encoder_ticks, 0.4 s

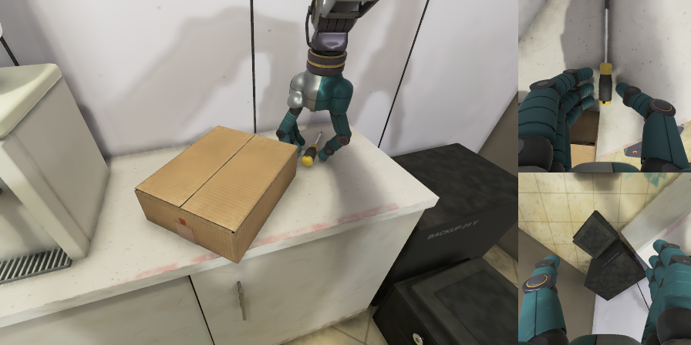R joints -30 52 -12 77 -11 60 -62, 749 82 293, 0 0 -100, 0 100 0, 202, tips 0 -119 232, 37 116 235, 0 116 235, -37 116 235. L joints 23 75 -18 31 -1 60 70, 874 613 38, 8 5 -100, 9 -99 -5, 49, tips 0 40 232, 37 -37 235, 0 -37 235, -37 -37 235. Torso joints 125. Camera 264 452 449, 68 37 -63, 47 -88 -1
1706,2638,1915,2923,1924,2728,1346,202,0,-119,232,37,116,235,0,116,235,-37,116,235,2305,2900,1842,2399,2033,2730,2840,49,0,40,232,37,-37,235,0,-37,235,-37,-37,235,125

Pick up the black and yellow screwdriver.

1706,2640,1915,2921,1925,2730,1345,202,0,-119,232,37,116,235,0,116,235,-37,116,235,2310,2918,1842,2377,2033,2733,2840,49,0,40,232,37,-37,234,0,-37,234,-37,-37,234,125
